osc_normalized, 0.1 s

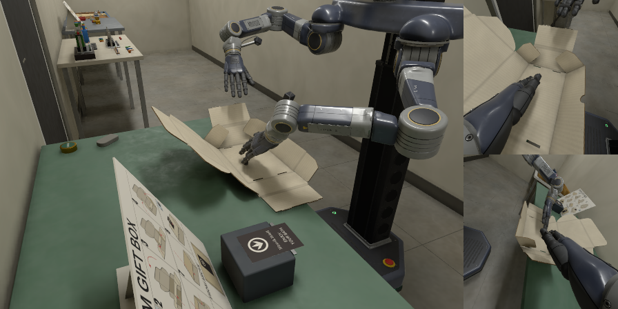R 410 -252 933, -4 5 -100, 32 95 4, 30, tips 56 104 75, 27 143 97, 5 154 101, -17 142 101, -40 122 85. L 432 58 823, -53 -21 -82, -61 76 20, 30, tips 56 -104 74, 27 -144 97, 4 -154 102, -29 -128 111, -40 -123 85. Base. Camera 900 875 1328, -33 -82 -48, -93 38 -2

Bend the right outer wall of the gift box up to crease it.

[0.021, 0.160, -0.013, -0.022, 0.175, -0.123, 0.39, 0.000, 0.000, 0.000, 0.000, 0.000, 0.000, 0.000, 0.000, 0.000, 0.000, 0.000, 0.000, 0.000, 0.000, 0.000, -0.001, 0.101, 0.073, 0.037, -0.020, -0.022, 0.39, 0.000, 0.000, 0.000, 0.000, 0.000, 0.000, 0.000, 0.000, 0.000, 0.008, -0.006, -0.002, 0.000, 0.000, 0.000, 0.000, 0.000, 0.000]
